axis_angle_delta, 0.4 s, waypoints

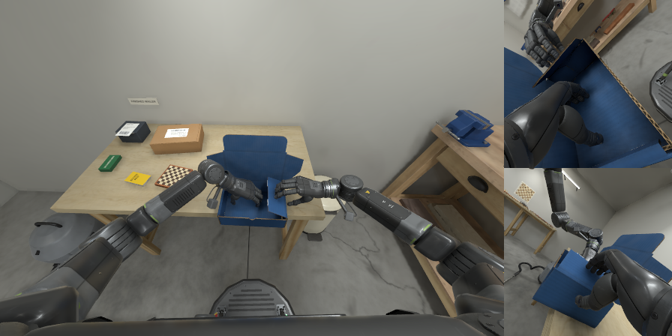R 392 -127 945, 5 70 -71, 4 71 70, 60, tips 15 10 125, 20 86 125, 4 83 125, -12 85 122, -27 84 111. L 420 17 877, 9 -2 -100, 8 100 -1, 81, tips 15 2 124, 21 -93 125, 4 -94 125, -12 -95 121, -28 -94 107. Base. Head -1 48. Camera 68 -3 1480, 67 -1 -74, -2 -100 0

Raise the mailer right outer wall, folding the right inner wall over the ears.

right position: 0.2 1.7 -1.3; rotation: -1.00 0.08 0.00 15.0; gripper: 6.1; thumb: 0.0 -0.1 0.0; index: 0.0 -0.1 0.0; middle: 0.0 0.3 0.1; ring: 0.0 0.0 0.0; little: -0.1 0.3 -0.1
left position: 0.0 0.1 0.0; rotation: 0.89 0.14 0.43 0.4; gripper: 7.8; thumb: 0.0 -0.4 0.0; index: 0.0 0.1 0.0; ring: 0.0 0.0 0.1; little: 0.0 -0.2 0.0
base: 0.0 0.0 0.0
